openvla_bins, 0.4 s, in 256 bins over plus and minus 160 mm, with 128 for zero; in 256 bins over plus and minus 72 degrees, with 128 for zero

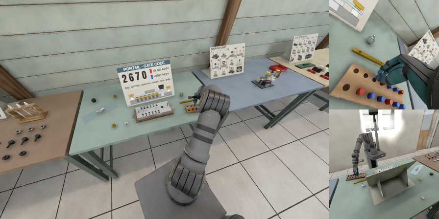R 239 -58 905, 0 68 74, 13 -73 67, 4, tips 13 32 105, 21 47 105, 5 50 105. Base. Camera 689, 0 -68 -74

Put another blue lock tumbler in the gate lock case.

63 107 124 128 123 123 0 128 128 128 128 128 128 128 128 128 128 128 128
